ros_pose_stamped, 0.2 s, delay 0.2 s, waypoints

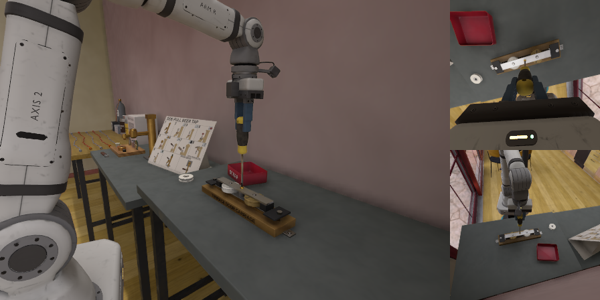R 502 128 1088, -1 1 -100, 4 -100 -1, 30. Camera 220 -402 1170, 39 89 -24, 92 -40 0
pose: {position: {x: 0.5016, y: 0.1281, z: 1.0881}, orientation: {x: -1.000, y: -0.022, z: 0.006, w: 0.003}}
gripper: {position: 0.0304}

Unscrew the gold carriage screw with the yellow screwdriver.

pose: {position: {x: 0.5026, y: 0.1270, z: 1.0939}, orientation: {x: -1.000, y: 0.030, z: 0.006, w: 0.004}}
gripper: {position: 0.0210}
